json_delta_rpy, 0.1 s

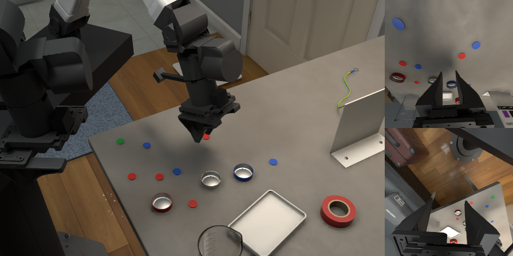R 314 -132 167, 9 3 -100, -29 96 1, 75. L 487 161 46, 33 -10 -94, 31 95 0, 30. Camera 747 -459 694, -30 66 -68, 91 41 0

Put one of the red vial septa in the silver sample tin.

{"left": {"position": {"x": -2.4, "y": 2.8, "z": -3.7}, "rotation": {"roll": 0.1, "pitch": 0.4, "yaw": 0.3}}}
